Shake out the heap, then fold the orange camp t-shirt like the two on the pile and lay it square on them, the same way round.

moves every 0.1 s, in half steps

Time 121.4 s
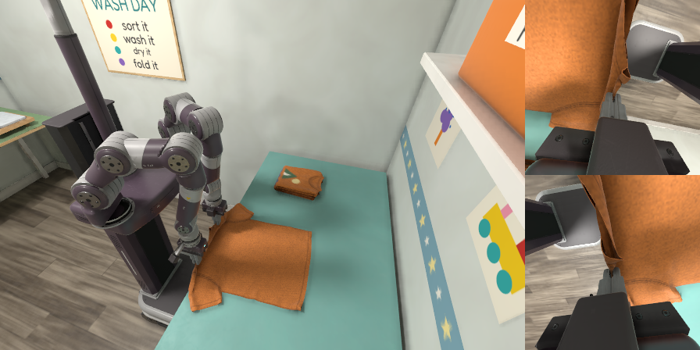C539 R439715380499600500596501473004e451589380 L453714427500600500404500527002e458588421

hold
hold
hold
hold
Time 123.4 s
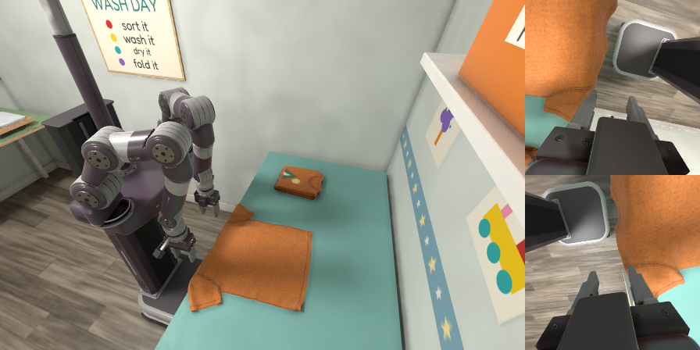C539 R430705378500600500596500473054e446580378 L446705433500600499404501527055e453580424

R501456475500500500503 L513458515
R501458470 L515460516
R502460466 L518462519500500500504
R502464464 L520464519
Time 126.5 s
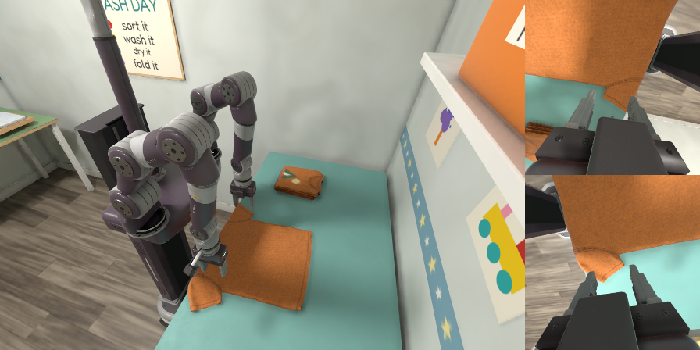C539 R462692356500600500596500474060e464564356 L484692431500600500404500526059e485565431

hold
hold
R506498498500506500500 L507498502500494500500
R515498495502512499500 L517500501498488501500
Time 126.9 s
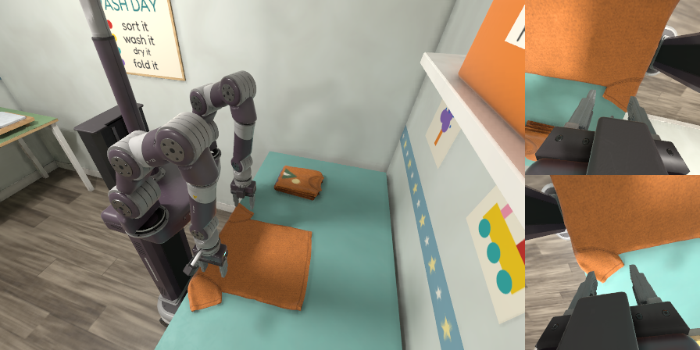C539 R463692356500600500596500471060e464564356 L485692431500600499403500524059e485565431

R525500493503520497500 L527500500496482499500
R529500491503526497500 L532498501496476499500
R535498492503530497500 L538498501496472499500
R539498490503532495500 L540498501496470499500
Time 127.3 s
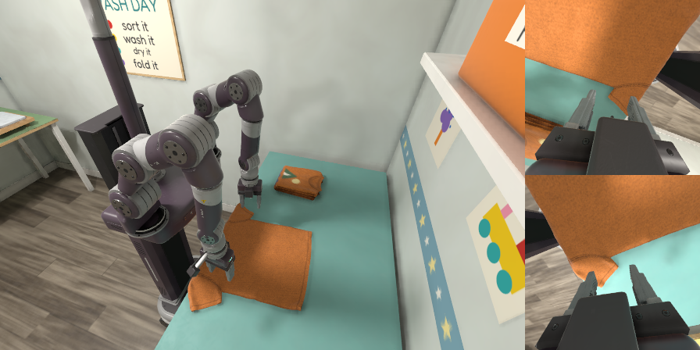C539 R470692355502600503588499453060e466564354 L493692431501600496400501506059e489565434

R541498490505532494500 L542498500493470498500
R540498488505532494500 L543498498493470498500
R542498487505532494500 L543498498496470499500
R545498489503534495500 L543498498496470499500
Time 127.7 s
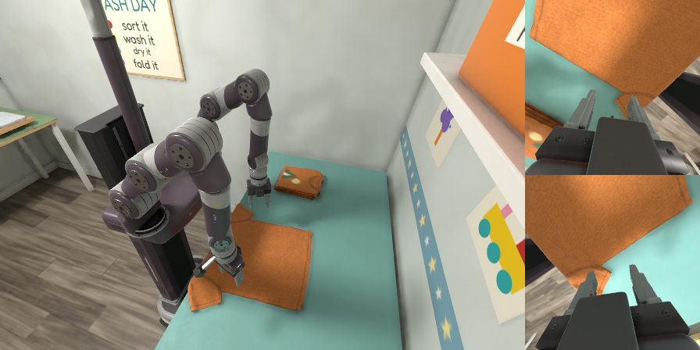C539 R479692352506600505575499434060e469565352 L502692431502600492401501484059e495565437

R545498489503534495500 L545498497493470498500
R545496489505532494500 L544498495493470498500
R546496486505532494500 L544498493495470497500
R546496486505534494500 L545498491495470497500
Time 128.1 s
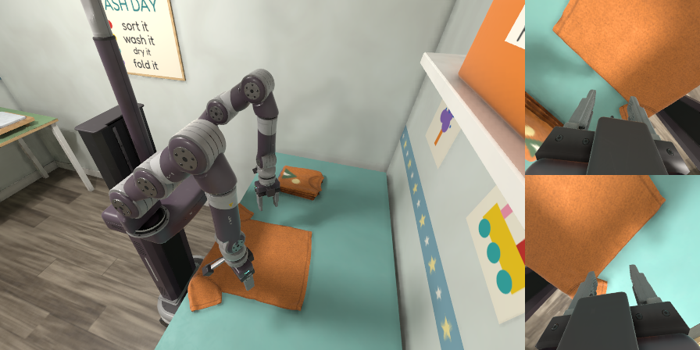C539 R489692350511599506558499418060e471566351 L511692430505599489407501463059e499566439

R547498488505534494500 L545498491495468497500
R550498487503532495500 L548498492495468497500
R550502487503532495500 L547502490495468497500
R550504487503532495500 L547506490497468497500
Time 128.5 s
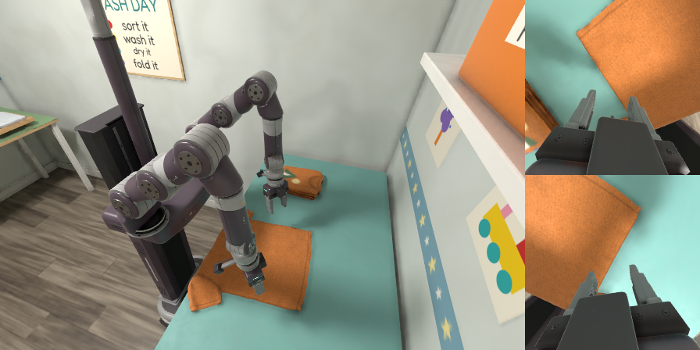C539 R499693347515599505537499407060e473568350 L521693428509599487418500443059e502567440

R551508489500530494500 L547508490496466495500
R551510489500530494497 L547512490496466495500
R551512489500530494500 L549516489496468495500
R552516486500532494500 L549518489496468495500
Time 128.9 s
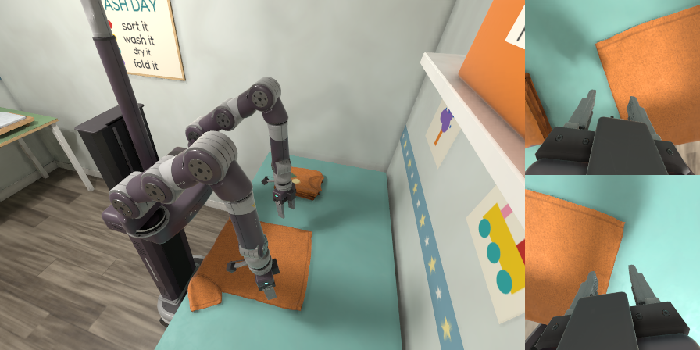C539 R509696345520598501516498401057e476572351 L531696425515598488434501425059e505572439

R552520486502532493500 L549520489496468495500
R555520488502530493500 L551522489496468495497
R555522488502530493500 L550524487499468496500
R557522489502530493500 L550524487498468494500
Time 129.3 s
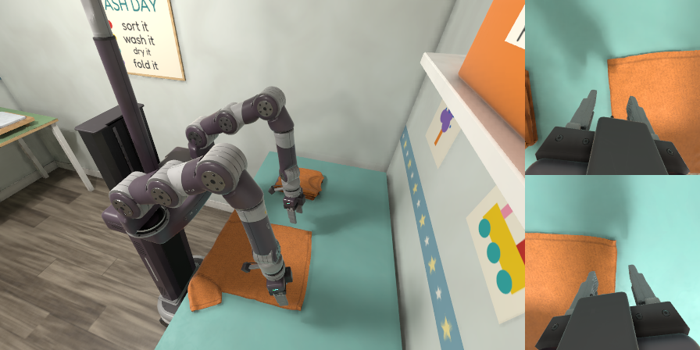C539 R521701342524597498493499400057e481579351 L542701423520598490454501411056e509578437

R553522490503528495500 L548524488496470495500e502542493
R550520491503526495500 L545522489496472495500e489548499
R540516494503520497500 L533520490498476494500
R530506497503514497500 L523510493499482496500
